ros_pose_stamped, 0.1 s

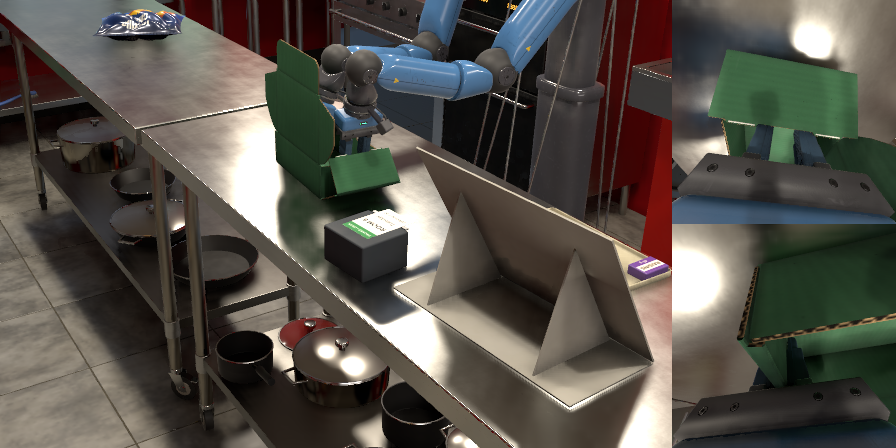R 607 -146 999, 42 -4 -91, 8 100 0, 13. L 614 98 1052, -2 -21 -98, 100 -9 -1, 30. Base. Camera 1586 1641 1801, -46 -77 -44, -86 52 0
right_pose: {position: {x: 0.6065, y: -0.1463, z: 0.9986}, orientation: {x: 0.040, y: 0.976, z: -0.010, w: 0.216}}
right_gripper: {position: 0.0131}
left_pose: {position: {x: 0.6139, y: 0.0978, z: 1.0517}, orientation: {x: 0.733, y: 0.671, z: -0.081, w: 0.070}}
left_gripper: {position: 0.0304}
base: {forward: 0.0000, left: 0.0000, turn_left: 0.000}

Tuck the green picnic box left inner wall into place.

right_pose: {position: {x: 0.6081, y: -0.1460, z: 0.9923}, orientation: {x: 0.040, y: 0.976, z: -0.010, w: 0.216}}
right_gripper: {position: 0.0101}
left_pose: {position: {x: 0.6122, y: 0.0981, z: 1.0417}, orientation: {x: 0.733, y: 0.672, z: -0.086, w: 0.063}}
left_gripper: {position: 0.0303}
base: {forward: -0.0001, left: 0.0001, turn_left: 0.000}
